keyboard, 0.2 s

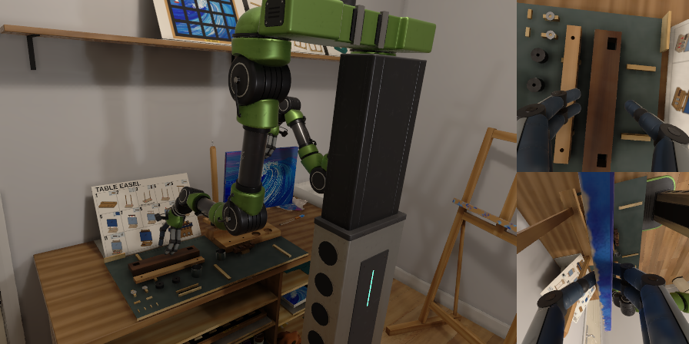R 40 363 1455, -26 94 -20, 52 -4 -85, 9, tips 0 -13 144, 12 13 146, -12 13 146. L -318 687 1196, -27 94 -21, -61 0 79, 62, tips 0 40 146, 12 -39 147, -12 -39 147. Base. Camera 773, 2 29 96, 100 -6 0

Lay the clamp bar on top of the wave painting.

R> a38 r1 w3 k1 q3 l1 x9
